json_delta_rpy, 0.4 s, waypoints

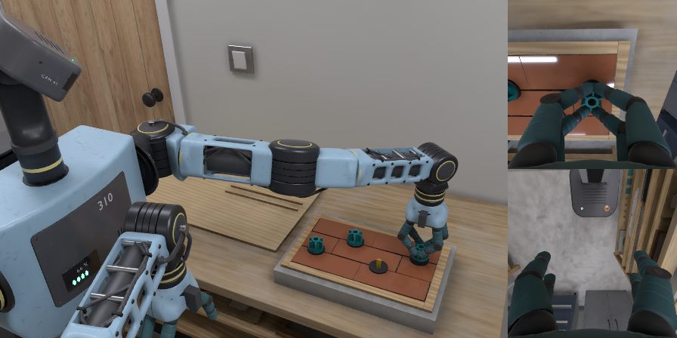R 285 -20 211, 0 0 -100, 0 100 0, 112, tips 19 -66 131, 19 66 131, -19 66 131, -19 -66 131. L 554 495 86, -1 0 -100, 100 -2 -1, 0, tips 18 9 129, 19 -6 129, -19 -10 128, -19 5 129. Base. Camera 676 -406 832, -44 73 -52, 88 47 -7

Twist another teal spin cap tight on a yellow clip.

{"right": {"position": {"x": -0.7, "y": -0.5, "z": 0.3}}, "left": {"position": {"x": -0.2, "y": 0.3, "z": 1.0}, "rotation": {"roll": -0.7, "pitch": -0.3, "yaw": -59.8}, "thumb": {"thumb_x": 0.0, "thumb_y": -3.3, "thumb_z": -1.3}, "index": {"index_x": 0.0, "index_y": 10.5, "index_z": -5.0}, "middle": {"middle_x": 0.0, "middle_y": 6.5, "middle_z": -2.8}, "ring": {"ring_x": 0.0, "ring_y": -10.4, "ring_z": -4.7}}, "base": {"forward": 0.0, "left": 0.2, "turn_left": -0.1}}
